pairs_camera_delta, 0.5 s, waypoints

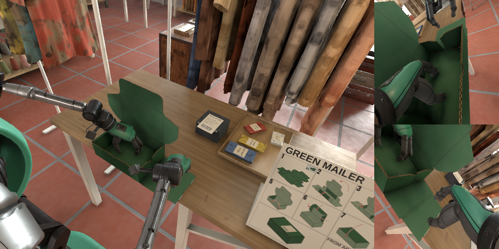R -41 183 780, 5 68 74, 15 -73 66, 55, tips 15 13 125, 24 82 125, 6 84 125, -10 40 66, -21 39 60. L -245 109 902, -7 75 66, -100 -4 -6, 54, tips 16 -13 124, 24 -82 125, 6 -82 125, -10 -40 66, -21 -39 60. Base. Camera 714, 7 -75 -66

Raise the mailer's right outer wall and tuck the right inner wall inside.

R: position x=-10 y=+24 z=-29 rotation rx=+8.7 ry=-8.0 rz=-16.7 grip=+1 thumb thumb_x=+0 thumb_y=-1 thumb_z=+0 index index_x=+0 index_y=+1 index_z=+0 middle middle_x=+0 middle_y=-1 middle_z=+0 ring ring_x=+0 ring_y=+0 ring_z=+0 little little_x=+0 little_y=+0 little_z=+0 | L: position x=-7 y=+9 z=+10 rotation rx=+0.1 ry=-0.2 rz=+0.4 grip=+11 thumb thumb_x=-5 thumb_y=+9 thumb_z=+0 index index_x=+0 index_y=-1 index_z=+0 middle middle_x=+0 middle_y=-3 middle_z=+1 ring ring_x=+0 ring_y=+0 ring_z=+0 little little_x=+0 little_y=-1 little_z=+0 | base forward=+0 left=+0 turn_left=+0.0
